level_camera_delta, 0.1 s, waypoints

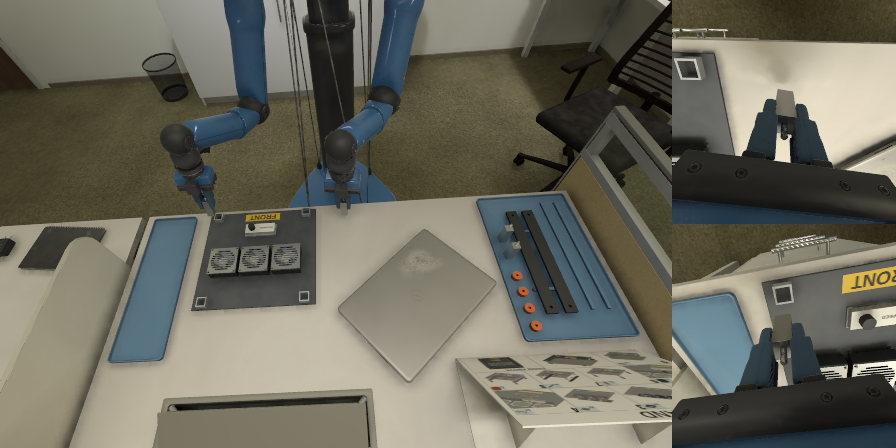R -422 736 592, -4 99 -9, 100 5 4, 19. L -21 760 592, 0 100 0, 99 0 -13, 19. Base. Camera 1598, -5 83 56, 100 6 0

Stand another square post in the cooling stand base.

R498505503502501499481 L461494505500503501481 B499500500
